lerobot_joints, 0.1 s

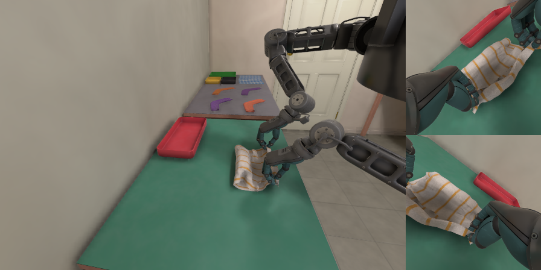R joints 89 16 -127 121 -147 78 -55, 380 -11 47, 0 0 -100, 100 -1 0, 0, tips 15 42 122, 22 55 125, 4 54 123, -12 52 122. L joints -17 32 -18 135 8 -72 26, 375 187 46, 0 0 -100, -98 18 0, 0, tips 16 -43 123, 22 -54 125, 4 -52 124, -13 -48 122. Torso joints 360. Camera 508 703 487, 18 -86 -48, -98 -19 -4
{"right_j1.pos": 88.8, "right_j2.pos": 15.9, "right_j3.pos": -126.5, "right_j4.pos": 121.0, "right_j5.pos": -147.1, "right_j6.pos": 78.0, "right_j7.pos": -54.6, "right_grip.pos": 0, "right_thumb_x.pos": 15.3, "right_thumb_y.pos": 42.0, "right_thumb_z.pos": 122.1, "right_index_x.pos": 21.7, "right_index_y.pos": 54.6, "right_index_z.pos": 124.5, "right_middle_x.pos": 4.1, "right_middle_y.pos": 53.5, "right_middle_z.pos": 123.5, "right_ring_x.pos": -12.3, "right_ring_y.pos": 51.6, "right_ring_z.pos": 121.9, "left_j1.pos": -16.9, "left_j2.pos": 31.8, "left_j3.pos": -18.3, "left_j4.pos": 134.7, "left_j5.pos": 8.1, "left_j6.pos": -71.8, "left_j7.pos": 25.7, "left_grip.pos": 0, "left_thumb_x.pos": 15.6, "left_thumb_y.pos": -42.6, "left_thumb_z.pos": 123.3, "left_index_x.pos": 21.7, "left_index_y.pos": -54.1, "left_index_z.pos": 125.1, "left_middle_x.pos": 3.8, "left_middle_y.pos": -51.5, "left_middle_z.pos": 124.2, "left_ring_x.pos": -12.5, "left_ring_y.pos": -48.4, "left_ring_z.pos": 121.7, "t1.pos": 360.3}

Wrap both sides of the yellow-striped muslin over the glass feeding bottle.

{"right_j1.pos": 89.4, "right_j2.pos": 16.4, "right_j3.pos": -126.0, "right_j4.pos": 120.9, "right_j5.pos": -145.6, "right_j6.pos": 77.2, "right_j7.pos": -55.8, "right_grip.pos": 0, "right_thumb_x.pos": 17.6, "right_thumb_y.pos": 56.6, "right_thumb_z.pos": 115.9, "right_index_x.pos": 20.5, "right_index_y.pos": 44.6, "right_index_z.pos": 120.4, "right_middle_x.pos": 4.4, "right_middle_y.pos": 51.1, "right_middle_z.pos": 122.0, "right_ring_x.pos": -12.4, "right_ring_y.pos": 51.5, "right_ring_z.pos": 121.9, "left_j1.pos": -15.0, "left_j2.pos": 31.5, "left_j3.pos": -18.4, "left_j4.pos": 134.3, "left_j5.pos": 9.3, "left_j6.pos": -73.8, "left_j7.pos": 25.3, "left_grip.pos": 0, "left_thumb_x.pos": 17.2, "left_thumb_y.pos": -59.6, "left_thumb_z.pos": 115.1, "left_index_x.pos": 20.2, "left_index_y.pos": -42.7, "left_index_z.pos": 120.8, "left_middle_x.pos": 4.2, "left_middle_y.pos": -47.7, "left_middle_z.pos": 122.2, "left_ring_x.pos": -12.5, "left_ring_y.pos": -49.0, "left_ring_z.pos": 121.7, "t1.pos": 360.4}
